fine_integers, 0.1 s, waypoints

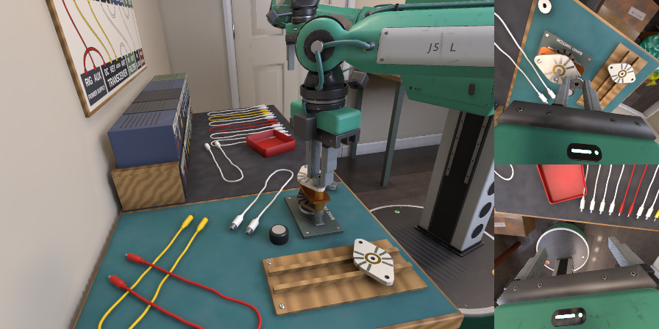R 444 -232 219, 0 0 -100, 0 -100 0, 110. L 676 151 113, 0 1 -100, -4 100 1, 23. Base. Camera 956 490 359, -35 -82 -46, -90 43 -7
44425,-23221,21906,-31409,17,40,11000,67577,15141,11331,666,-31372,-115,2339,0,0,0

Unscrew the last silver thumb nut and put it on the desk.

44467,-23202,21927,-31414,15,23,11000,67506,15122,11282,8517,-30263,-99,1419,48,-81,3
